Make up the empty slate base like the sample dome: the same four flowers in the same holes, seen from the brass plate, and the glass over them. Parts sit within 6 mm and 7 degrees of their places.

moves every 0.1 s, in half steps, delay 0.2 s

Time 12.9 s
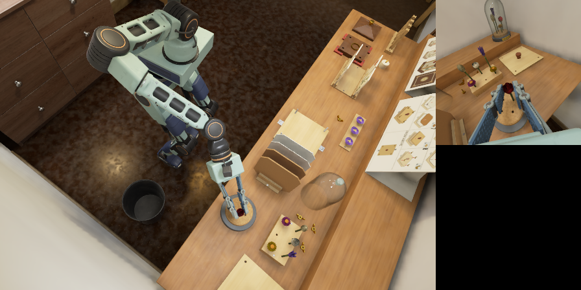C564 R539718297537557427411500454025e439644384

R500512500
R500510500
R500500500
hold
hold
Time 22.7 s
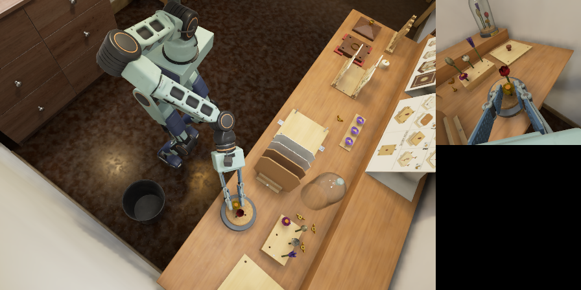C564 R537726306524557422404500471030e447641381

hold
hold
R500500500500500500510
R500500500500500500508
hold
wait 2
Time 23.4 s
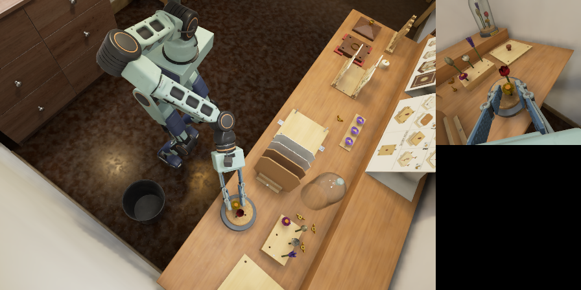C564 R537726306524557422404500471038e447642381

hold
hold
R500486500
R500472500
R500462500
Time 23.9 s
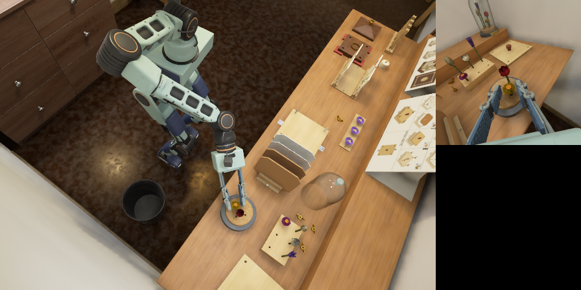C564 R537726306524557422404500471038e447641381

R504454498
R518446492500496500500
R534444484500492500500
R558452475500486500500e534474502
R580466467500480500494e544490489
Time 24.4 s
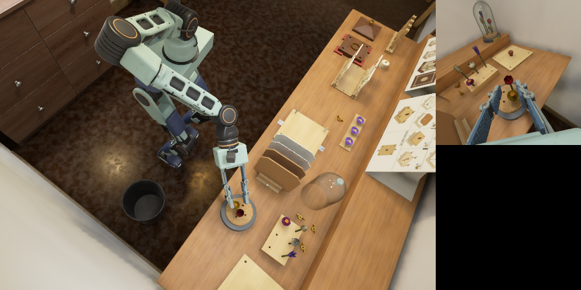C564 R540714305526557422405500469038e449632385

R594482463500474500500e548506477
R598496465500472500500e548518471
R598504469500470498500e550524471
R598510473500468498500
R588510481500472500500
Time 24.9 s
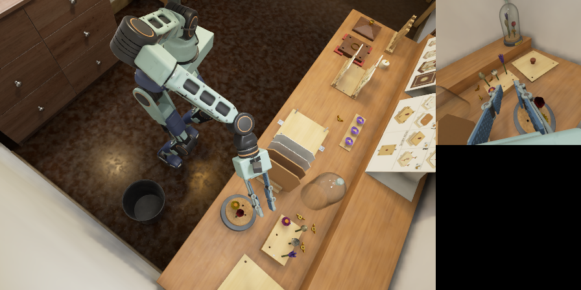C564 R563708296541558430414500449032e463633380

R576508489498480500500
R552506497498488500500
R530506500500492500500
R516504502
hold
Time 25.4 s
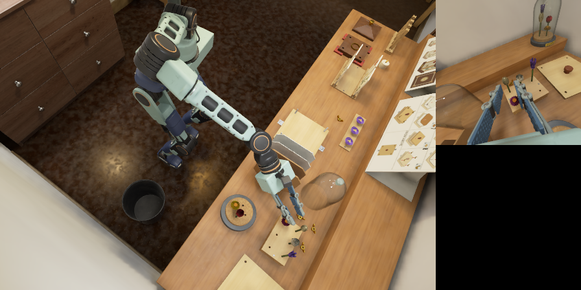C564 R583710293554558439425500434032e474637376

hold
hold
hold
R506508492
R512516484
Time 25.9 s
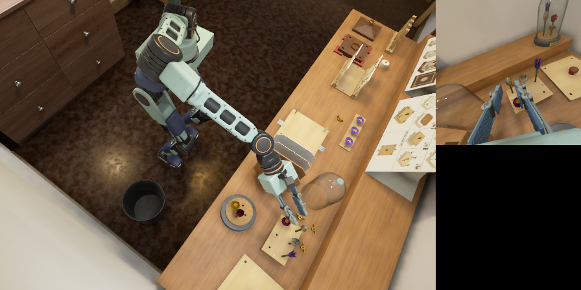C564 R584710293555557439426500433032e474637376

R520526478
R522526474
R520522476e528520490
R516516482
R508508492
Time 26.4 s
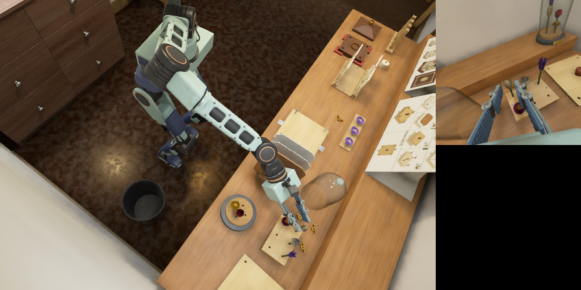C564 R589716287555558439426500433032e480643373

hold
hold
hold
hold
R500500500500500500483
hold
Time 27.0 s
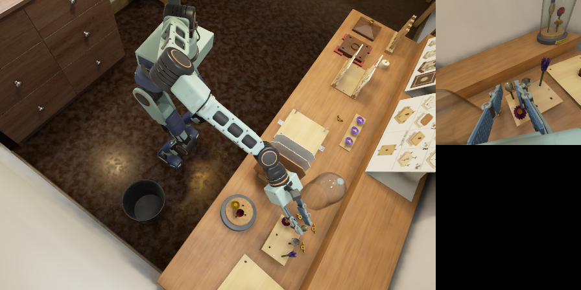C564 R590717286555557439426500433032e482644372

hold
hold
hold
hold
R500500500500500500495
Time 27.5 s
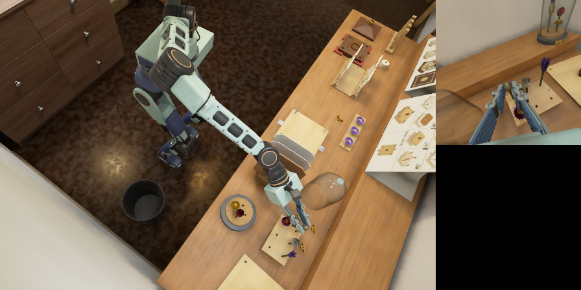C564 R590717286555557439426500433019e482644372

hold
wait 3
R500484500
R500468498
R500454500
R498446500
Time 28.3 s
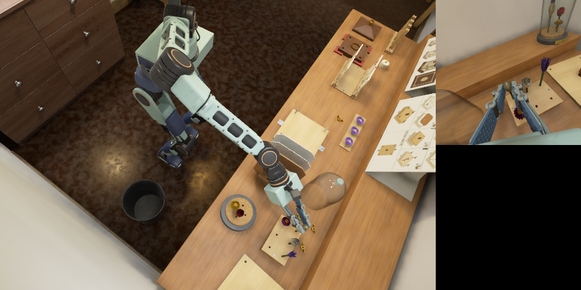C564 R590714286555557439426500433019e482642373

R488444500e492464518
R474444502e480462520
R448450509e456458525
R424454521e436452533
R410470533e425450543
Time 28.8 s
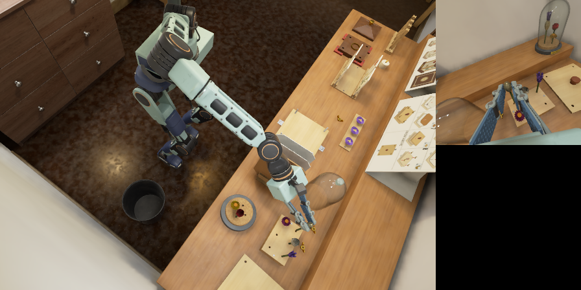C564 R586700287555557439426500433019e477632378

R405486543e425450549
R405504549e427460549
R407516551e423476545
R413530553e416500535
R421538553e412518527
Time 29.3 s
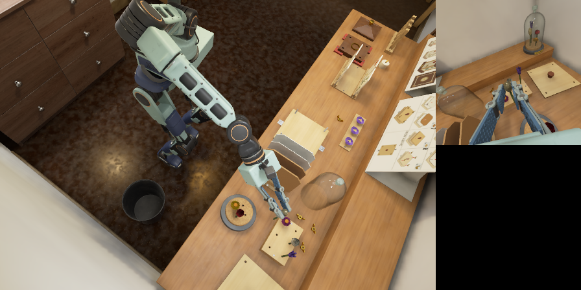C564 R561695297555557439426499433019e457621391

R439538543e424528517
R460534531e444530509
R480532518e466528500
R492526508e480528492
R500514502e492516492
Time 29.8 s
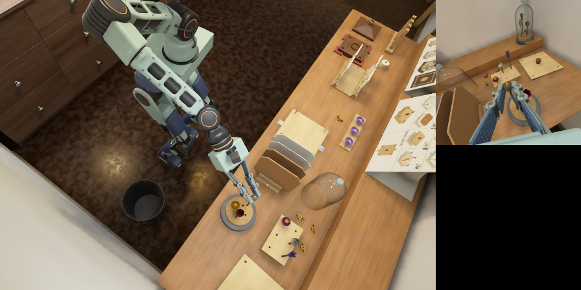C564 R544704307555557439426500433019e439628394

Re498504498
R500500500
hold
R500500500500500498500
hold
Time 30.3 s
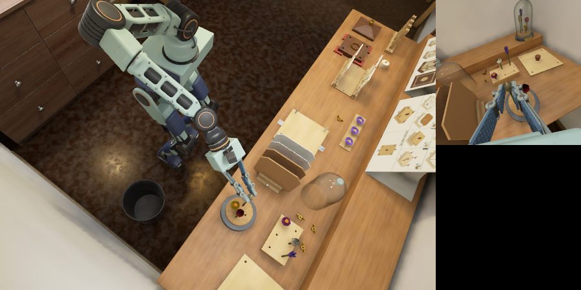C564 R544706308555557439426500433019e438630393

hold
hold
R500502500
R500504500
R500506500
R500510500
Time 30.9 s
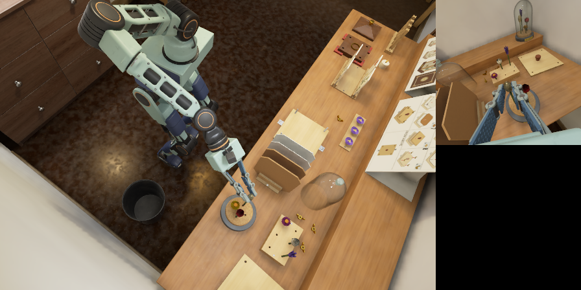C564 R544706308555557439426500433019e437631393

R500512500
R500512500
R500510500
R500510500
R500512500
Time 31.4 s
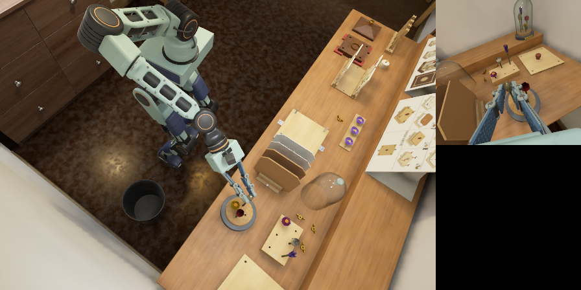C564 R544709308555557439426500433019e436634392

R500500500
hold
hold
hold
hold
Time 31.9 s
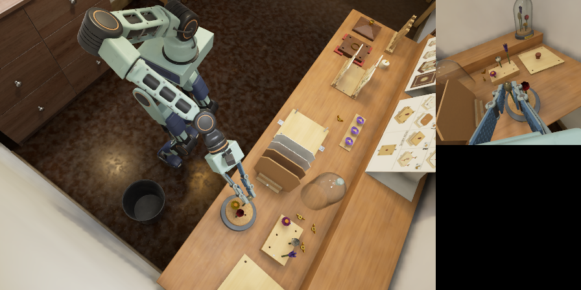C564 R544710308555557439426500433019e436635391

hold
R500496500
R500494500
R502494498
hold
R502500498
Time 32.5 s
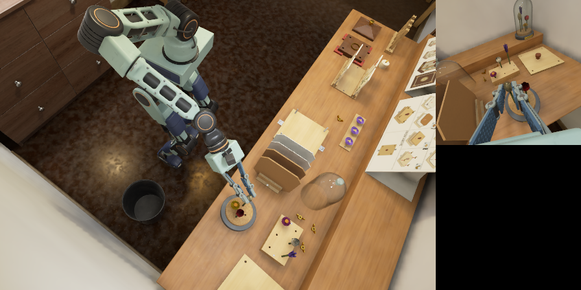C564 R544709308555557439426500433019e436634392

hold
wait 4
R500502500
R500506500
R500510500
R500500500
